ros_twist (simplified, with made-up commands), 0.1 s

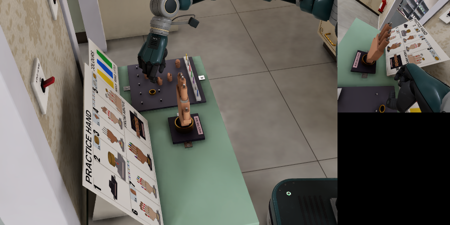R 639 -88 113, 5 -1 -100, 33 94 1, 17, tips 17 25 106, 17 69 108, 6 44 74, -10 40 66, -21 39 59. Base. Camera 527 902 905, 6 -72 -69, -100 -3 -6

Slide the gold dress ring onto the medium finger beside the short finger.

twist: {linear: {x: 0.069, y: -0.111, z: -0.162}, angular: {x: 0.00, y: 0.08, z: 0.72}}
gripper: {position: 0.017}
thumb: {thumb_x: 0.000, thumb_y: 0.000, thumb_z: 0.000}
index: {index_x: 0.000, index_y: 0.000, index_z: 0.000}
middle: {middle_x: 0.000, middle_y: 0.000, middle_z: 0.000}
ring: {ring_x: 0.000, ring_y: 0.000, ring_z: 0.000}
little: {little_x: 0.000, little_y: 0.000, little_z: 0.000}
cmd_vel: {linear: {x: 0.000, y: 0.000}, angular: {z: 0.00}}
